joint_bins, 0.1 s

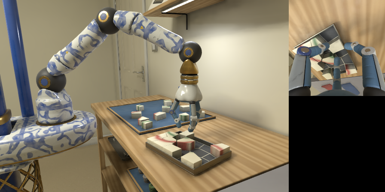R joints 29 44 -16 77 11 62 2, 479 -351 62, -4 0 -100, 66 -75 -3, 43, tips 0 -30 147, 25 15 146, -26 15 146. Torso joints 528. Base. Camera 64 -911 310, 40 89 -19, 91 -42 -4

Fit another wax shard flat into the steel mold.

127 128 128 128 128 128 129 85 128 125 128 131 129 128 125 129 128 128 128 128 128
